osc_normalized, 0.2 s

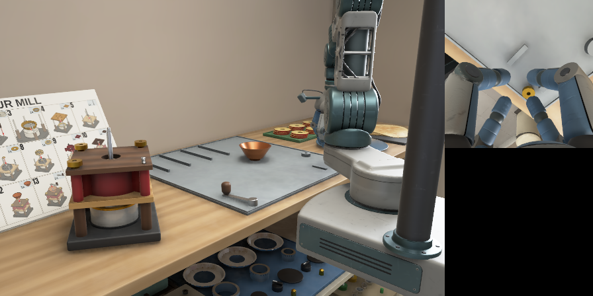R 356 -288 96, 0 1 -100, -2 -100 -1, 38, tips 0 -29 158, 28 0 158, 0 29 157, -28 0 157. Base. Camera -265 817 397, 68 -69 -26, -71 -70 0

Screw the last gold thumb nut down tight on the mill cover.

[-0.098, -0.204, -0.073, -0.003, 0.005, -0.086, 0.53, 0.000, 0.000, 0.000, 0.000, 0.000, 0.000, 0.000, 0.000, 0.000, 0.000, 0.000, 0.000, 0.000, 0.000, 0.000]
